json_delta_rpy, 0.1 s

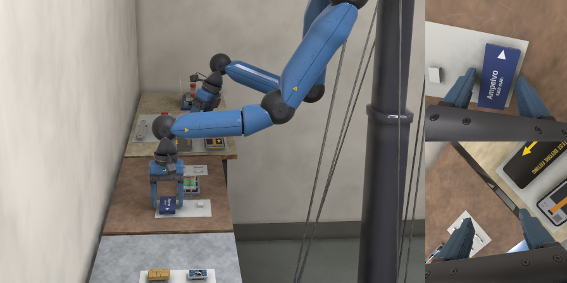R 481 -250 130, 37 -4 -93, -54 -82 -18, 73. L 576 210 21, 0 0 -100, 100 0 0, 64. Base. Camera 510 1962 751, -4 -95 -30, -100 4 -1

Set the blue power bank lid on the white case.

{"left": {"position": {"x": -0.1, "y": 0.0, "z": 0.7}, "grip": 0.26}}
